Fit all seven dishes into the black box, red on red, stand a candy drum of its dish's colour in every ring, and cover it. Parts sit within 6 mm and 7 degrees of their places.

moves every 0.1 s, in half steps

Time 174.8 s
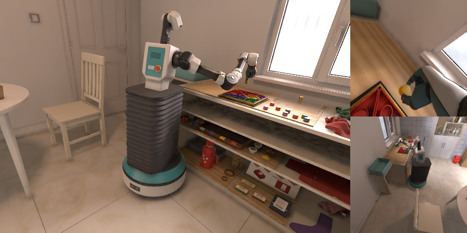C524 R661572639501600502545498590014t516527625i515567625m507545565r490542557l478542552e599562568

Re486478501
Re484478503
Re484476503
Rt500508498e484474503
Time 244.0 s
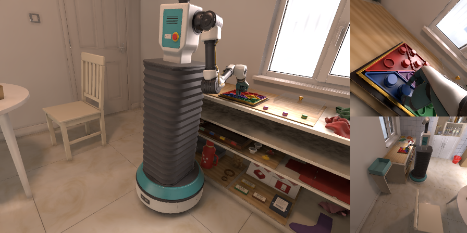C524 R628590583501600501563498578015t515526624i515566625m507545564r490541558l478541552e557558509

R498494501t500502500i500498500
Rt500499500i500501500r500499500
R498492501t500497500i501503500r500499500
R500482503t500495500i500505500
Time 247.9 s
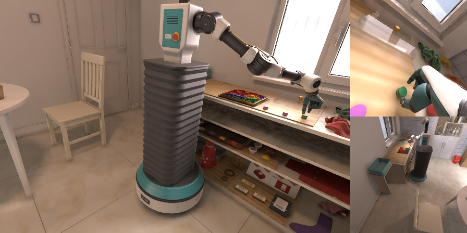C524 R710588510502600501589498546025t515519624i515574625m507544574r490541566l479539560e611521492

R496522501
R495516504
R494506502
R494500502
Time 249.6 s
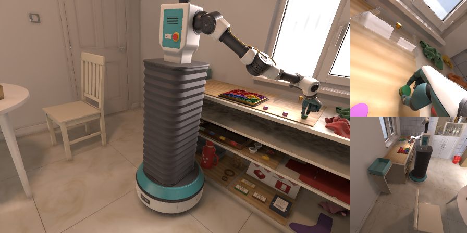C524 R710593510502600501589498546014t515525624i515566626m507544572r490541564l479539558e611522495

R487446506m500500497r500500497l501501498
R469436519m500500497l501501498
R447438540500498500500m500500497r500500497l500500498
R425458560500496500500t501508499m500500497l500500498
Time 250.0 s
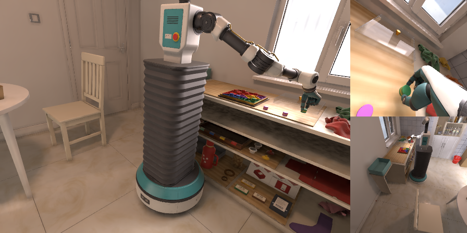C524 R706582513502600500589498546014t515526624i515566625m507544568r490541560l479540555e607516481

R408478577
R398492587501496502500m500501498r500501498l500501498
R397496588503496500500
R397498588503496500500
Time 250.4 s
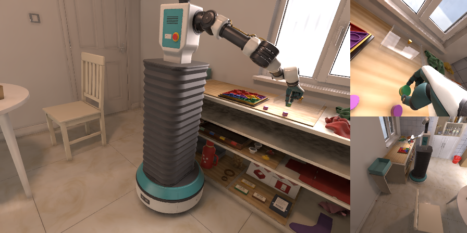C524 R688580529502600500587498549014t515526625i515566625m507545565r490541558l478541552e603508470

R397498586501496502500
R397496588501496502500
R398496587501494502500
R398496587
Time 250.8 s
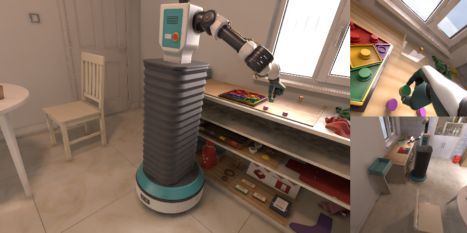C524 R671580543502600501586498551014t515526625i515566625m507545565r490541558l478541552e597517470

R400498586500496500500
R398500587500496500500
R403502583500494500500
R417506572
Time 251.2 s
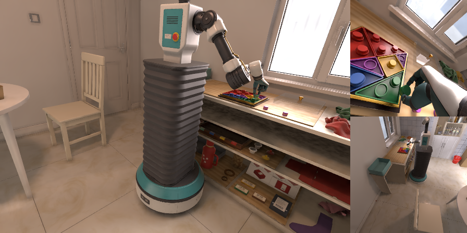C524 R649580561503600501584497554014t515526625i515566625m507545565r490541558l478541552e580542483

R435512557
R462520536498498501500
R481522518
R494518505
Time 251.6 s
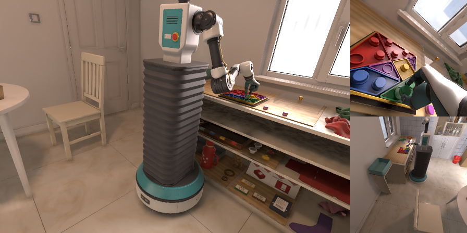C524 R640583569502600501584498555014t515526625i515566625m507545565r490541558l478541552e568553496

R498508501501500502500
R498502501
hold
hold
hold
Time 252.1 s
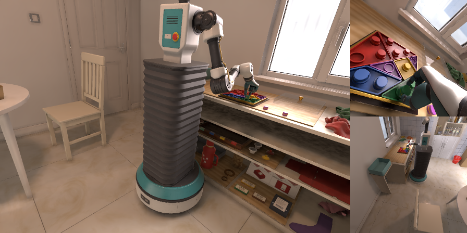C524 R640585569501600501583498555014t515526625i515566625m507545565r490541558l478541552e567553496

hold
R501500502
hold
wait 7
R498500501
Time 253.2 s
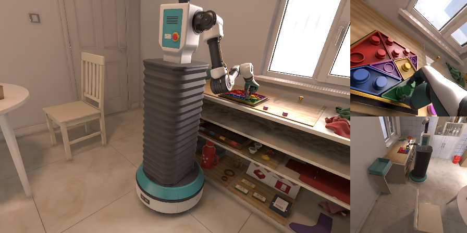C524 R640585569501600501583498555014t515526625i515566625m507545565r490541558l478541552e568553496

R497504503
R497510503
R497512503
R498512501499500498500
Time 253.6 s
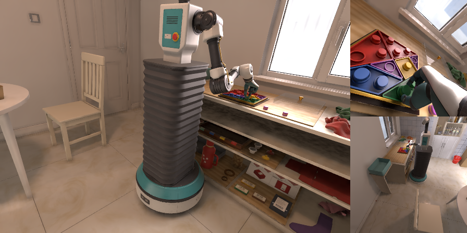C524 R640587569501600501583498555014t515526625i515566625m507545565r490541558l478541552e566553496

R500510503
R500508503
hold
R498500501
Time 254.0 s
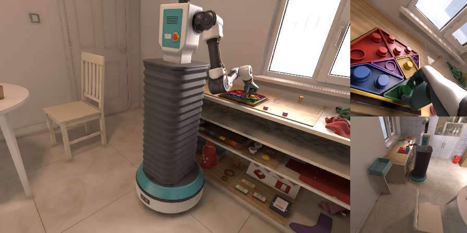C524 R640589570502600501583498555014t515526625i515566625m507545565r490541558l478541552e565554497

hold
hold
Rt500504499i500496499
R498496501t500501500i500499500
R498494501t500498500i500502500
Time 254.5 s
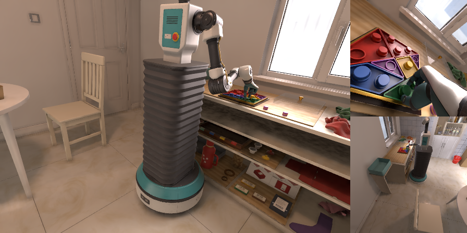C524 R640589569502600501583498555016t515525625i515567626m507545565r490541558l478541552e565554497

R498492501t500496500i500504500
R498484501t500493500i500508500m500500502r500500502l500500502
R502476499500502500500t500495500i500506500m500499505
R515468483500508500500m499499507r500499506l500499505
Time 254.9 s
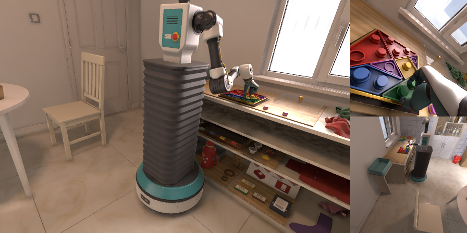C524 R640586569502600501584498554025t515519625i515574626m507544569r490541560l478541554e566553497

R530470461500516500500
R548478436500526500500m500500504r500499504l500500503
R562488417500532500500m500500502r500500502l500500502
R570496408500536500500m500500502r500500502
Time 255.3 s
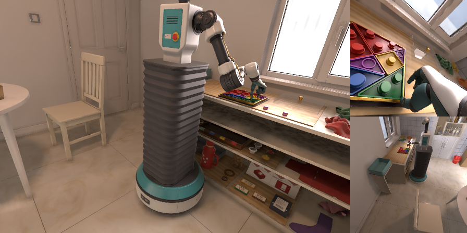C524 R649583558502600501591498542025t515519625i515575626m506543573r490540565l478540558e577544483

R568500409500538500500t500501500l501499502
R558504422500534500500l501499501
R546508440500526500500
R530512461499516498500
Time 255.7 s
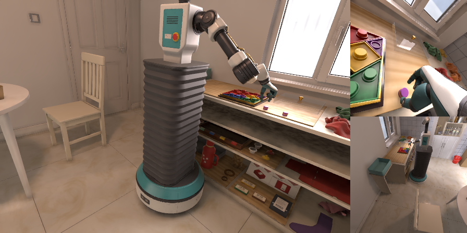C524 R660584542502600501598498521025t515519625i515575626m506543574r490540566l479539560e587529472

R518514478499510498500
R507510492
R502506499
hold
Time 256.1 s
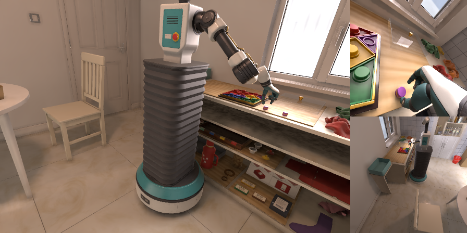C524 R663587539502600500599498517025t515519625i515575626m506543574r490540566l479539560e587529472

hold
hold
R498508504
R498520504
R497526503
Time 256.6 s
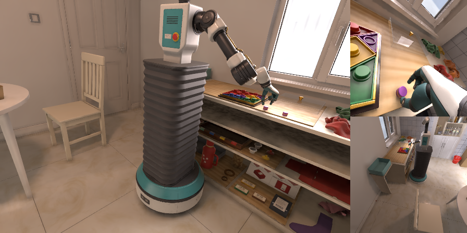C524 R663589539502600500599498517025t515519625i515575626m506543574r490540566l479539560e585532473

R497524503
R497516503
R500508503
R498502501
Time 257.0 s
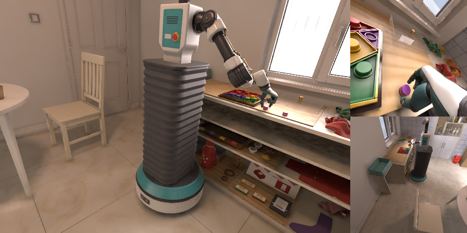C524 R663593539502600500599498517025t515519625i515575626m506543574r490540566l479539560e583535476

hold
R498498501
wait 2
Rt500506500i500494500
hold
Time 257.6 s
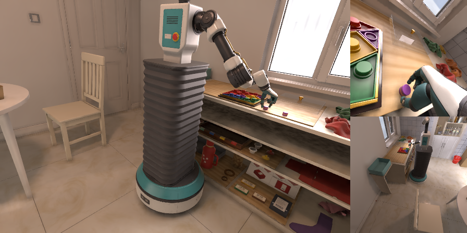C524 R663593539502600500599498517020t515522625i515572626m506543574r490540566l479539560e582535476

Rt500506500i500494500
Rt500505500i500494500
Rt500505500i500494500
Rt500503499i500496499
Rt500507498i501492498m500500498r500501498l500500498
